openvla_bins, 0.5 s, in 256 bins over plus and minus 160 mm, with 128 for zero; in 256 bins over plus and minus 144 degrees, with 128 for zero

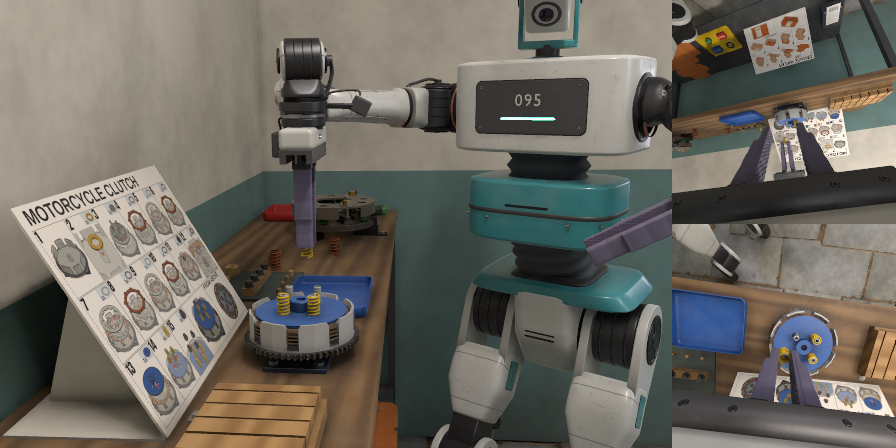R -44 21 949, 2 98 21, -13 21 -97, 17. L 334 32 807, -82 45 36, -30 20 -93, 40. Base. Camera 1196, -2 -98 -20

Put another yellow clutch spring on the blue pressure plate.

139 153 116 128 128 128 1 128 128 128 128 128 128 80 128 128 128
